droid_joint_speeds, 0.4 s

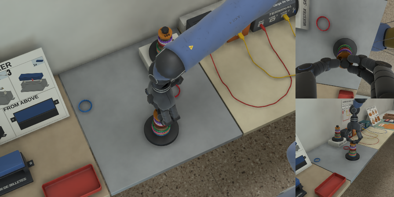R joints 124 16 -113 115 -64 23 13, 634 43 144, 1 1 -100, -100 8 -1, 17, tips 0 -23 159, 15 16 160, -15 18 160. Torso joints 600. Base. Camera 46 493 1584, 40 -27 -88, -61 -79 -3

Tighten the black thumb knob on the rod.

[-0.05, 0.02, 0.07, -0.01, -0.08, -0.01, 1.70, 0.98, 0.000, 0.000, 0.000, 0.000, 0.000, 0.000, 0.000, 0.000, 0.000, 0.002, 0.000, 0.000, 0.000]
